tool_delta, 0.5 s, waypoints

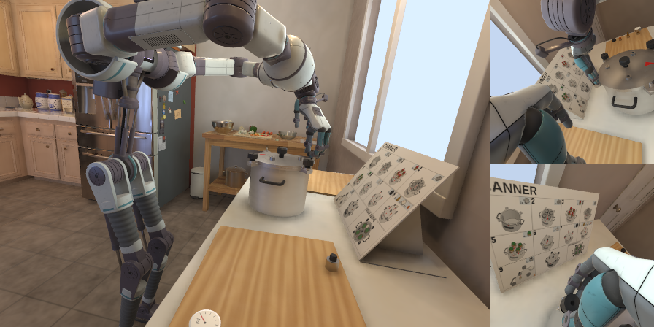R 262 144 866, -6 98 16, 30 17 -94, 27, tips 20 34 154, 34 82 155, 9 80 154. L 275 63 1115, -1 100 0, -45 0 89, 37, tips 21 -19 154, 21 -97 155, 9 -55 93. Base. Camera 1213, 2 24 97, 100 -8 0

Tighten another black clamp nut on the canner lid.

R500500500500487427511t501496500i500505500m500506500 L500500500501499502499t500500500i500500500m500500500 B500500500
